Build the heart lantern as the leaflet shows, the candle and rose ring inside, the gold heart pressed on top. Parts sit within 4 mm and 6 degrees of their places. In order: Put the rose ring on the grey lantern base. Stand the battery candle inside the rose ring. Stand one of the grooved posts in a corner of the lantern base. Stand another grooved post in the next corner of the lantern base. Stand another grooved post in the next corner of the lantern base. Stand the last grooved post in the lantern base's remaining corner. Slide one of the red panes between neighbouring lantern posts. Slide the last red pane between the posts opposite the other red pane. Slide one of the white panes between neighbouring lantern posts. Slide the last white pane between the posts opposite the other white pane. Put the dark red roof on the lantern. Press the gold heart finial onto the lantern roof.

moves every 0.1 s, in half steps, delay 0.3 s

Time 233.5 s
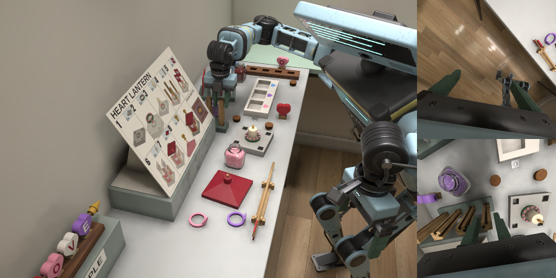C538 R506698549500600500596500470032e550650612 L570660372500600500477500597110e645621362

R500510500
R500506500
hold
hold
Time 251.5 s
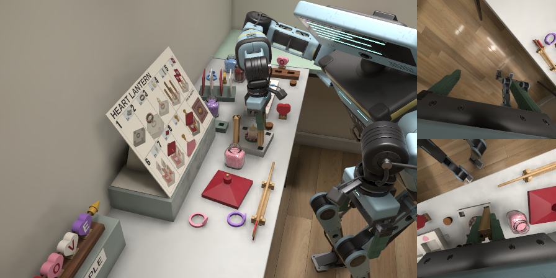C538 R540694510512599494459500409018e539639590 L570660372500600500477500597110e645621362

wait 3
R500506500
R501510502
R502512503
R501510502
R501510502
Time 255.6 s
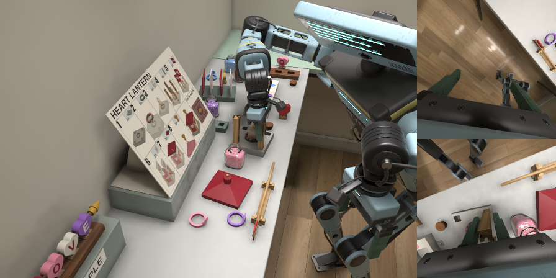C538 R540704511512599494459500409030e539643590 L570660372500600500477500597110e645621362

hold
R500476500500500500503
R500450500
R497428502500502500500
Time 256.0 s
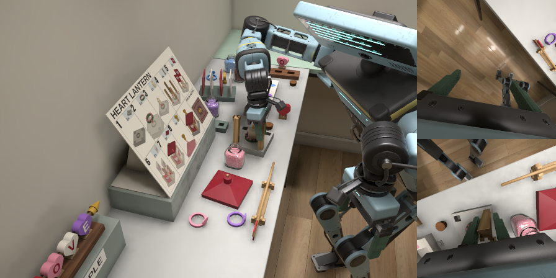C538 R540704511512599494459500409030e539643591 L570660372500600500477500597110e645621362

R492418506502506499500
R483422514500512500500
R470436524500520500500
R450450540500534500500e522480531
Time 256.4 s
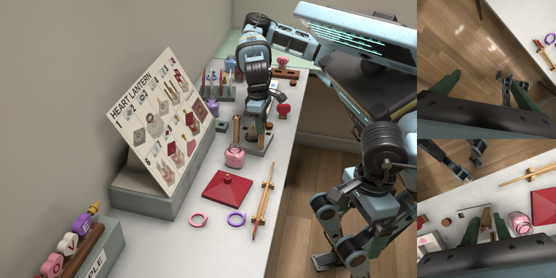C538 R540695511512599494459500409033e540639591 L570660372500600500477500597110e645621362

R434458555500544500500e524486537
R425464563502550499500e524494540
R422468565500554500500e522496534
R422468565500554500500
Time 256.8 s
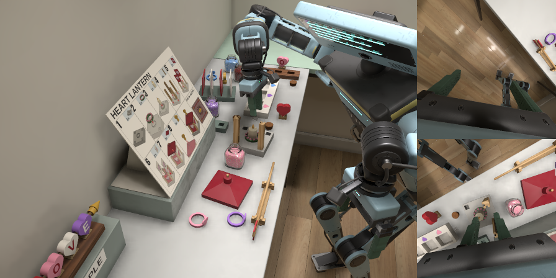C538 R533680516511599492444500417033e544633596 L570660372500600500477500597110e645621362

R422466565500554500500
R422470565503554500500
R420472566503554500500
R418476568501556502500
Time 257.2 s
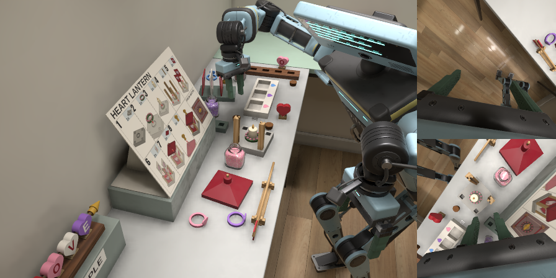C538 R516672530508599488416500445033e548632603 L570660372500600500477500597110e645621362

R418482568501556502500
R420490566501554502500
R423502561501550502500e492494486
R435518547501538502500
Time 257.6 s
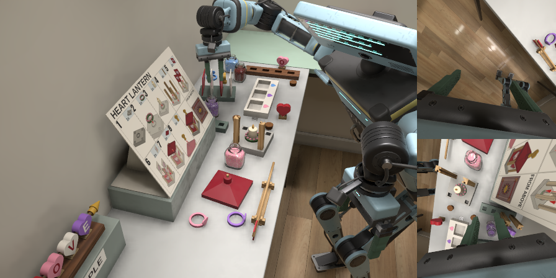C538 R499666545503599486401500484033e550632605 L570660372500600500477500597110e645621362

R448532528501526502500
R460550514500516500500
R470558504500508500500
R479554499
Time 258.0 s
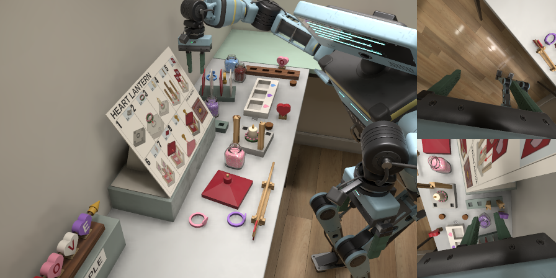C538 R482666558497599486402500521033e548631603 L570660372500600500477500597110e645621362

R483546498501500502500
R489536499
R493524498
R496514498
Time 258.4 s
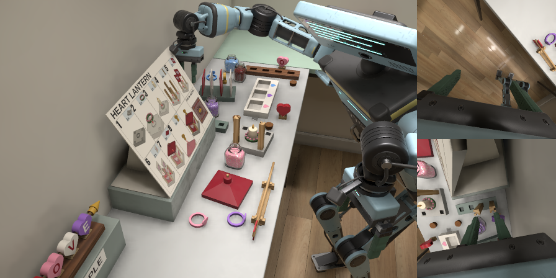C538 R475678560497599486404501529033e545637600 L570660372500600500477500597110e645621362

R496508498
hold
hold
hold
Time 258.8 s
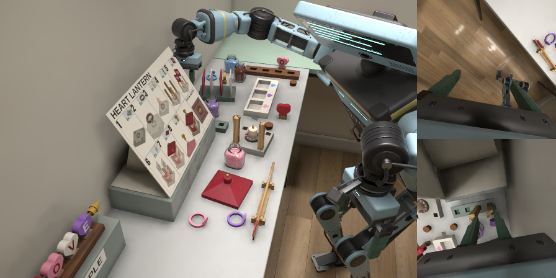C538 R473683559496599487404500529033e544639600 L570660372500600500477500597110e645621362

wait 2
R496510501
R493520501
R491530502500502500500
R491534502
R494536502
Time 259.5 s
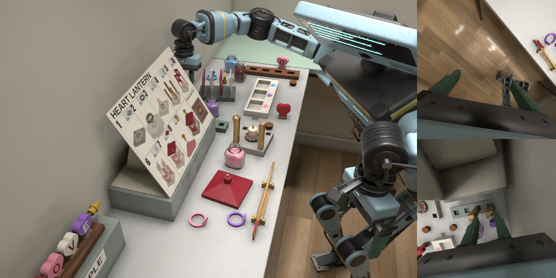C538 R473684559496599486404500528033e544639600 L570660372500600500477500597110e645621362

R498538501501500502500
R500538500
R500538500
R500534500
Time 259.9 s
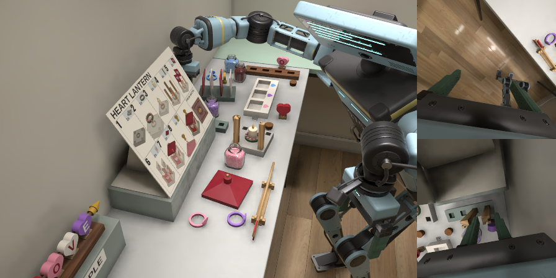C538 R471691559496599486404500529033e543642599 L570660372500600500477500597110e645621362

R500526500
R500522500
R500516500
R500510500
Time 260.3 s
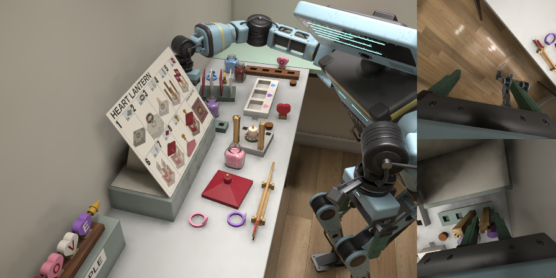C538 R471699560495599487404499529033e543646600 L570660372500600500477500597110e645621362

R500506500
R500504500
hold
hold
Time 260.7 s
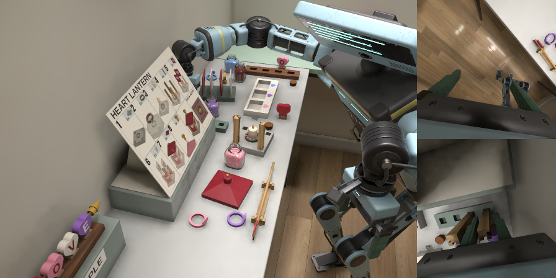C538 R471703559495599487404499529033e543647600 L570660372500600500477500597110e645621362

hold
R500500500498500501467
hold
hold
hold
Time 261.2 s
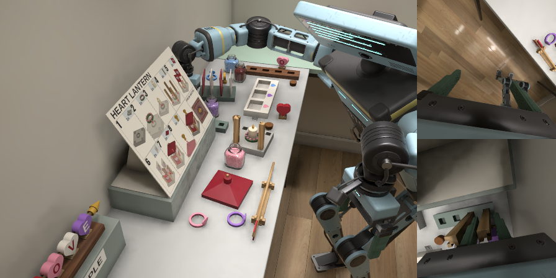C538 R471703559495599487404499529033e543647600 L570660372500600500477500597110e645621362

hold
hold
hold
hold
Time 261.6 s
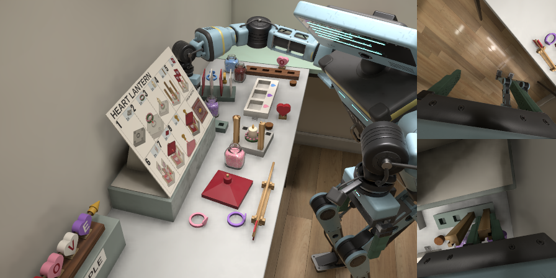C538 R471704559495599486404499529018e543647601 L570660372500600500477500597110e645621362

R500490500
R500478500
R500464500e502476496
R500458500e501474494
R500452500
R500452500
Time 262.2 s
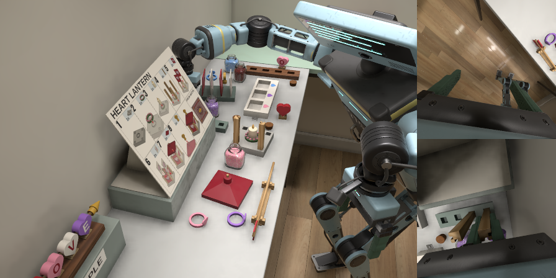C538 R471699560495599486404499529018e543645601 L570660372500600500477500597110e645621362

R504452499502500499500
R509452498
R514452499
R518450501
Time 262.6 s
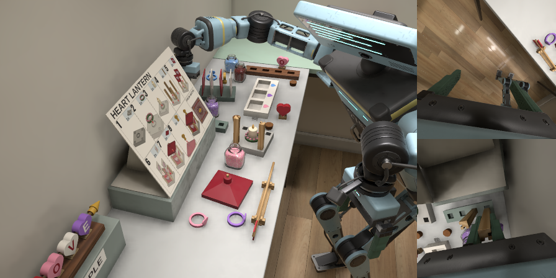C538 R471690560495599486404499529018e543642600 L570660372500600500477500597110e645621362

R520446502
R520444502
R526442500499496498500
R535444495499490498500
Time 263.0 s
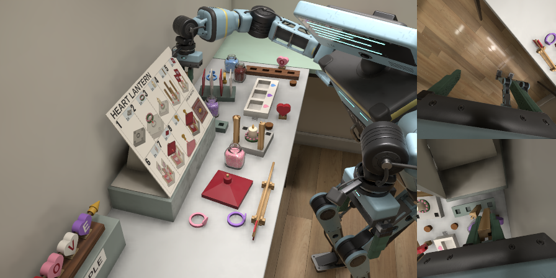C538 R474679560495599487404499529018e545637601 L570660372500600500477500597110e645621362

R550454489500478500500
R567468478500466500500
R582488468499456498500
R594502461500446497500e525500531
